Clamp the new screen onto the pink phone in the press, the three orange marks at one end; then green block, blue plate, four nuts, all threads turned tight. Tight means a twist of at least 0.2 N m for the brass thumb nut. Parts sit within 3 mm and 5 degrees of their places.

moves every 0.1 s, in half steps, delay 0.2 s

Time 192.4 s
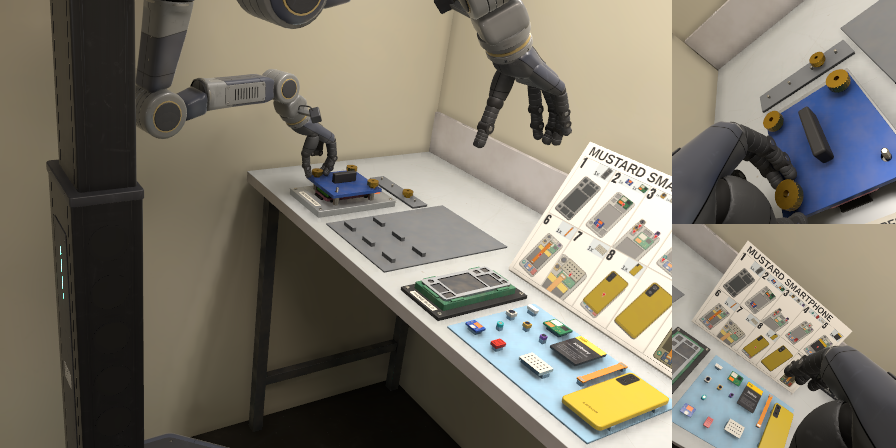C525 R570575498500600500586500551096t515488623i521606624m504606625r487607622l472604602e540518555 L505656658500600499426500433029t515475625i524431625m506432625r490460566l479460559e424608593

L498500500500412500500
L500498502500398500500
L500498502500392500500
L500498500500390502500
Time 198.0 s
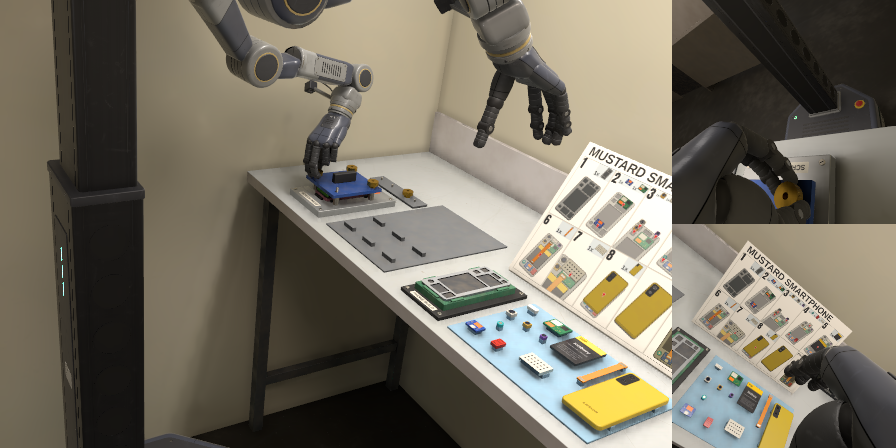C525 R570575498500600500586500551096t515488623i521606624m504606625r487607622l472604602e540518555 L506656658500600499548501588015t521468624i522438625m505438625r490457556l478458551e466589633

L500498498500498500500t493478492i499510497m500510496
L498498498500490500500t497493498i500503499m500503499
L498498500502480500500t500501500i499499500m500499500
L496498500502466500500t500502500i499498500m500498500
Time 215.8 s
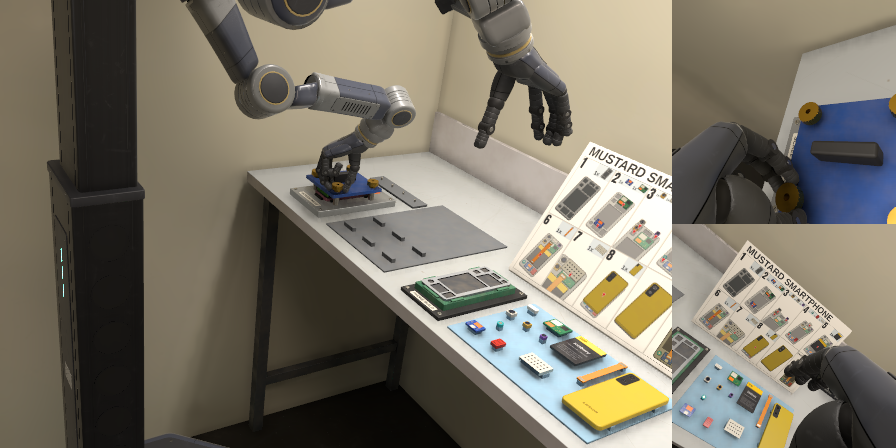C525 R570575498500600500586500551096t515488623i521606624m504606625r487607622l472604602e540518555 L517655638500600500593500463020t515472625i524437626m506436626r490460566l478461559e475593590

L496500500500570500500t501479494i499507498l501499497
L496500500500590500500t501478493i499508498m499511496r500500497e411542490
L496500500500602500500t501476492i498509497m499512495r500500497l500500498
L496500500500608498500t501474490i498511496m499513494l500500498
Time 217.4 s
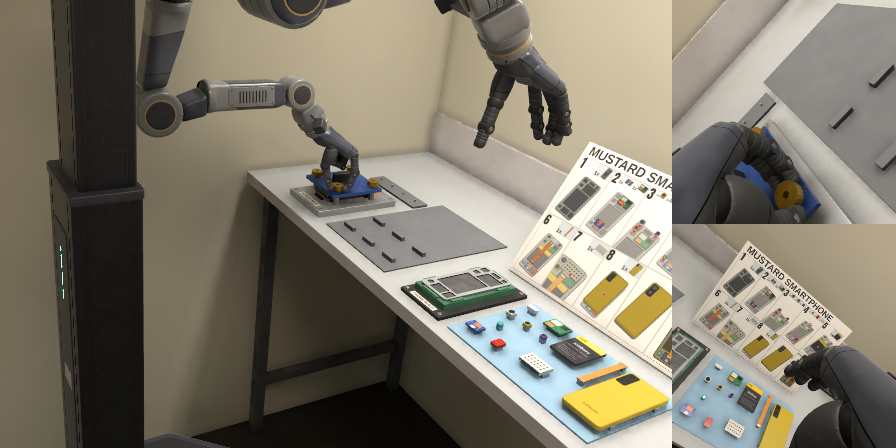C525 R570575498500600500586500551096t515488623i521606624m504606625r487607622l472604602e540518555 L517655638499600501402499483017t516469624i524437625m506437626r490458556l478458551e427608594

L498502500498590500500
L498500500498598500500
L498500502496606500500
L498500502498608500500
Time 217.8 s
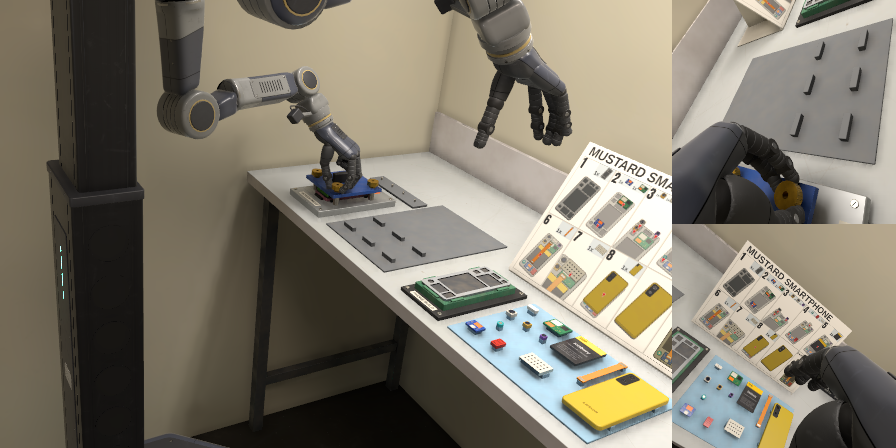C525 R570575498500600500586500551096t515488623i521606624m504606625r487607622l472604602e540518555 L517655638500600502407499537017t515469624i524437625m506437626r490457556l478458551e443607594

L498498500500608500500
L498498500500610500500
L498498500500610500500
L498498500500608500500
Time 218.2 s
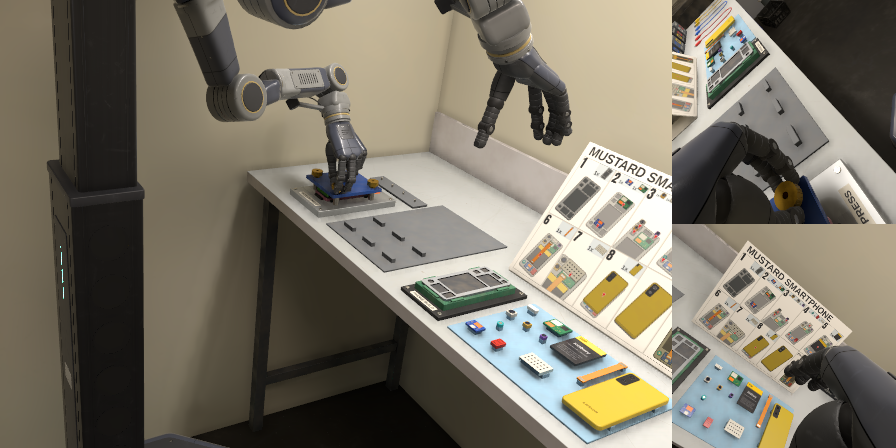C525 R570575498500600500586500551096t515488623i521606624m504606625r487607622l472604602e540518555 L517655638500600501464500593017t515469624i524438625m506437625r490457556l478458551e463601606

L498498500500608502500
L498498500500602502500t502478492i498510497m500513495
L496498500500588500500t503476491i497511496m500515494
L496498498500568498500t502481494i498508498m500512496
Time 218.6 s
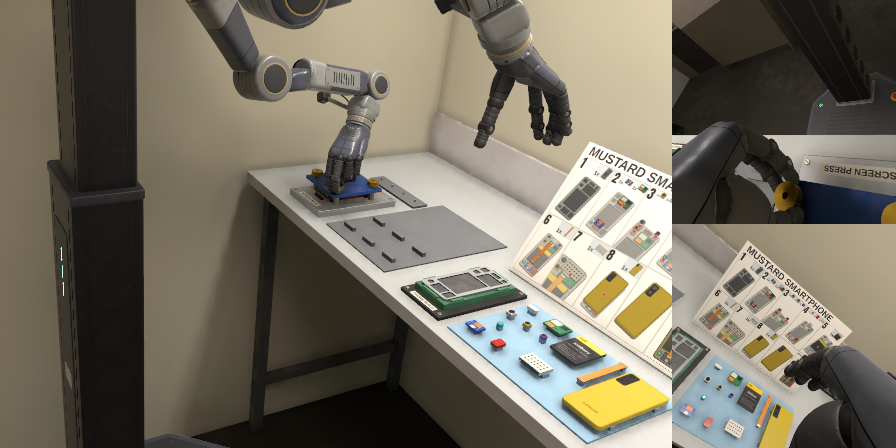C525 R570575498500600500586500551096t515488623i521606624m504606625r487607622l472604602e540518555 L517655638500600500545500589017t514469624i524438625m506437626r490457556l478458551e473592617

L496500498500538500500t503480493i498509497
L496500500t503477492i499510497m499513495
Lt503474491i498511496m499514494
hold
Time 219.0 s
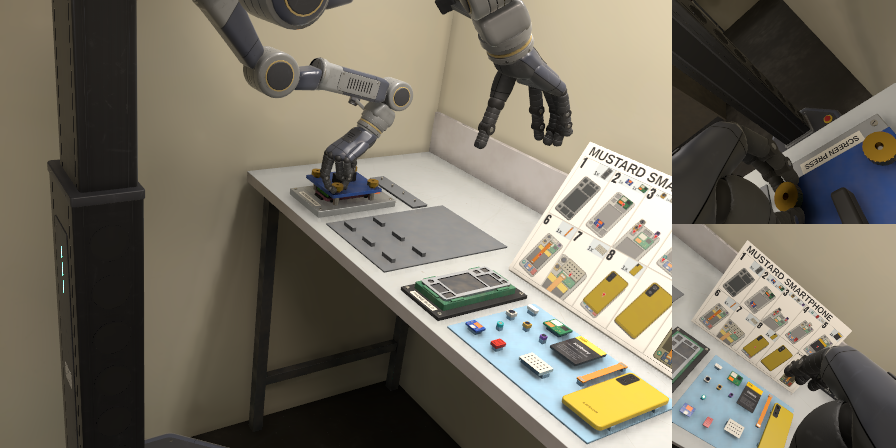C525 R570575498500600500586500551096t515488623i521606624m504606625r487607622l472604602e540518555 L517655638499600501584500555017t514470625i524438625m507437626r490457556l478458551e477589617

L496500500500496498500t502481494i499507498m500510496
L496498500500488498500t501495499i500502500m500503499
L498498500500474500500t500501500i500499500m500499500
L498500502500446500500t500502500i500498500m500498500
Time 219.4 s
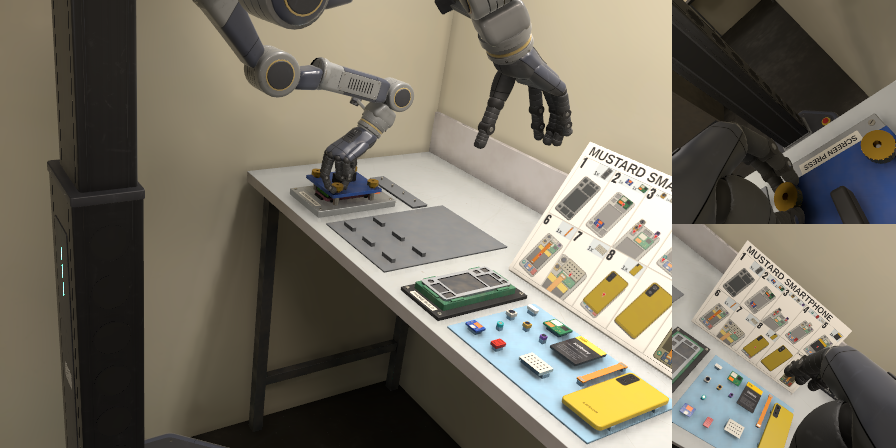C525 R570575498500600500586500551096t515488623i521606624m504606625r487607622l472604602e540518555 L517655638500600500584500555017t514470625i523438625m506437626r490457556l478458551e476589617

L498500500500418498500t501503500i500496500m500497500
L498500500500400498500t501504500i500495500m500496500
L498498500500392498500i500495500m500496499r500501502l500501501
L496498498500392498500i500498500m500498499r500502506l501502505
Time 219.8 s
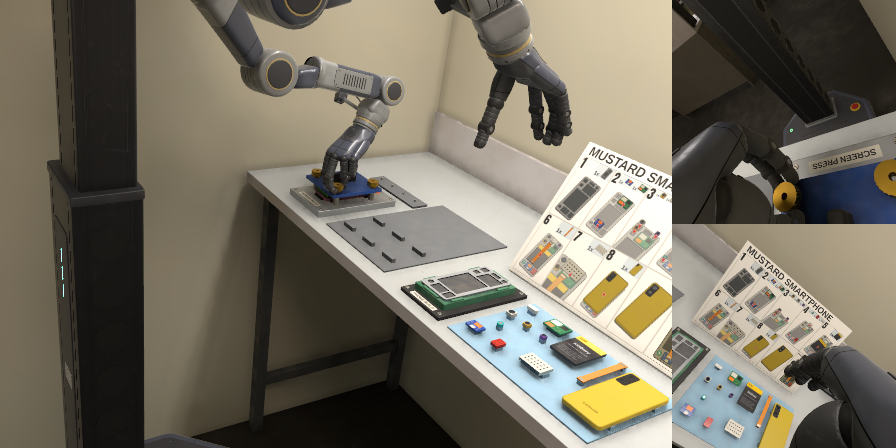C525 R570575498500600500586500551096t515488623i521606624m504606625r487607622l472604602e540518555 L517655638499600500557500582023t514472625i524436625m506434626r490457556l478458551e474591618

L496500496500392500500i500499500m500500499r500502504l501502504
L498500496500392500500t501500500r500502507l501501506
L498500498500392500500
L496500498500392500500r500501505l500500504e424532435
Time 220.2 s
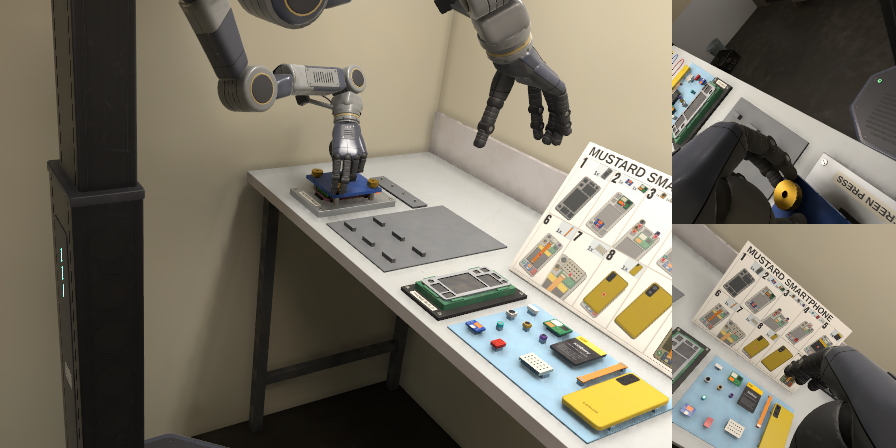C525 R570575498500600500586500551096t515488623i521606624m504606625r487607622l472604602e540518555 L517655638500600500477500597029t514476625i524432625m506431625r490459560l478460554e464599610

L496500498500392500500r500500502
L498500498502400500500r500500502
L498498498502406500500r500500501
L500498498500414498500
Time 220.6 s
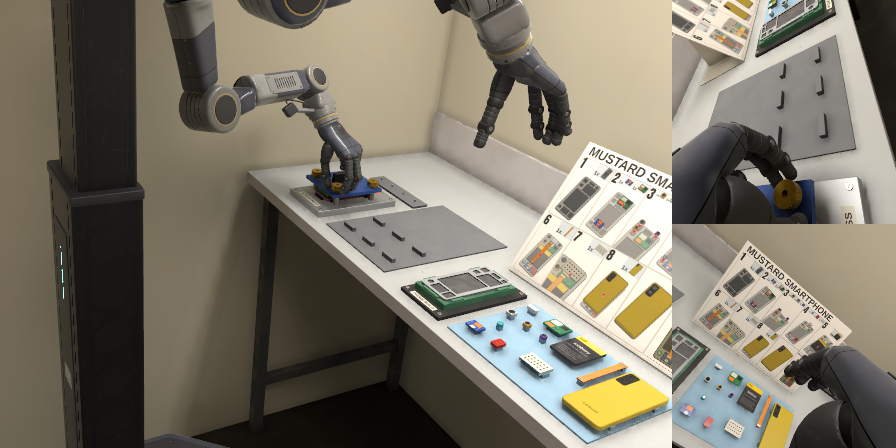C525 R570575498500600500586500551096t515488623i521606624m504606625r487607622l472604602e540518555 L517656638499600500408499540029t515476625i524431625m506431625r490460565l478461559e441608595

L500500498500424498500
L500500498500426498500
L500500498500426498500
L500500496500428500500
